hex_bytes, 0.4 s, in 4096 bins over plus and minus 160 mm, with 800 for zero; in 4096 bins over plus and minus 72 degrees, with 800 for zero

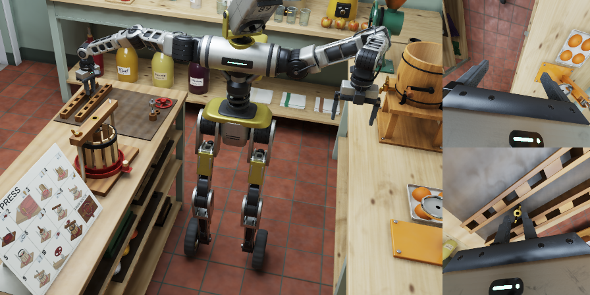R -563 1219 2040, 0 100 0, -59 1 -81, 25. L 468 846 1321, 0 100 0, 98 0 -20, 110. Base. Camera 1273, 3 60 80, 100 -5 0

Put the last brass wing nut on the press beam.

80A8248F27F37FE7F3C6A800800800800800800000800800800
